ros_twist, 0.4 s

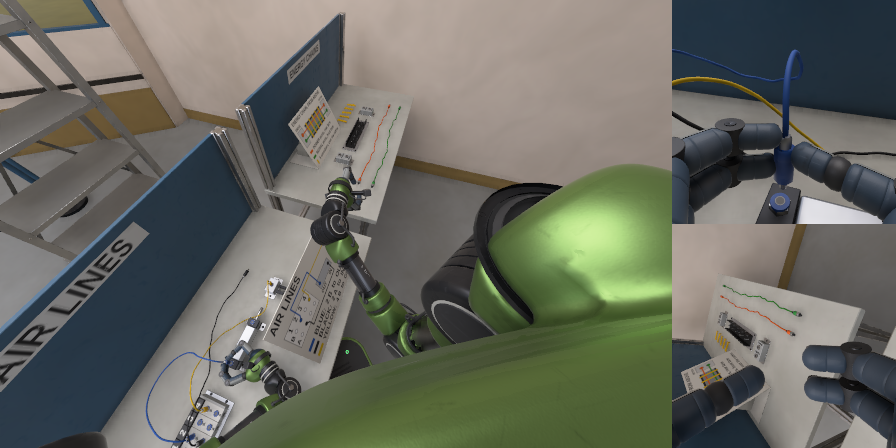R 517 -307 400, 45 -68 -57, -69 14 -71, 24, tips 0 -21 129, 12 20 130, -12 20 131. L 274 287 97, 50 87 -6, 86 -50 -6, 6, tips 0 13 127, 12 -10 129, -12 -11 131. Base. Camera 95 -30 949, 49 -24 -84, -44 -90 0

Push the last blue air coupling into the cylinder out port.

right_twist: {linear: {x: 0.000, y: 0.000, z: 0.000}, angular: {x: 0.00, y: 0.00, z: 0.00}}
right_gripper: {position: 0.024}
right_thumb: {thumb_x: 0.000, thumb_y: 0.000, thumb_z: 0.000}
right_index: {index_x: 0.000, index_y: 0.000, index_z: 0.000}
right_middle: {middle_x: 0.000, middle_y: 0.000, middle_z: 0.000}
left_twist: {linear: {x: -0.002, y: 0.004, z: -0.019}, angular: {x: -0.01, y: -0.03, z: 0.00}}
left_gripper: {position: 0.000}
left_thumb: {thumb_x: 0.000, thumb_y: 0.000, thumb_z: 0.000}
left_index: {index_x: 0.000, index_y: 0.000, index_z: 0.000}
left_middle: {middle_x: 0.000, middle_y: 0.000, middle_z: 0.000}
cmd_vel: {linear: {x: 0.000, y: 0.000}, angular: {z: 0.000}}
